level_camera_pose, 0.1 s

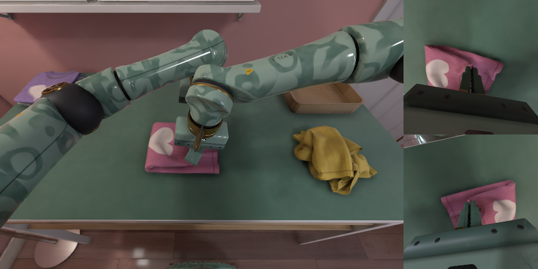R -19 382 231, -18 98 0, -98 -18 -1, 3. L -22 382 369, -18 98 0, 98 18 1, 4. Base. Head 0 52. Camera 456, 0 78 62, 100 0 0
R495596308482598500402482499003 L495596342482598500598518501004 B500500500 E500500

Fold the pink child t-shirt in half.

R499598308475597500403475499006 L498598342476597501597524501006
